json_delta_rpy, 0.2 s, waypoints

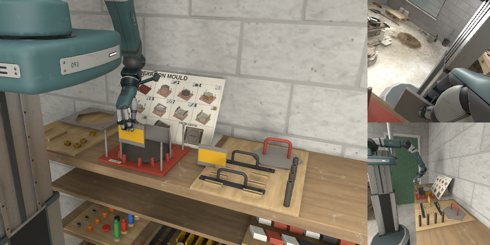R 39 430 156, 19 -2 -98, -15 -99 -1, 0, tips 16 42 124, 22 56 125, 3 57 125. Base. Camera 476 -495 553, -25 90 -35, 96 27 3

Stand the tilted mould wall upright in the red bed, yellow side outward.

{"arm": {"position": {"x": 0.8, "y": 2.8, "z": -23.2}, "rotation": {"roll": 1.3, "pitch": -0.8, "yaw": -1.0}, "thumb": {"thumb_x": 5.7, "thumb_y": 28.3, "thumb_z": -14.1}, "index": {"index_x": -2.4, "index_y": -20.4, "index_z": -9.2}, "middle": {"middle_x": 1.3, "middle_y": -10.6, "middle_z": -5.2}}}
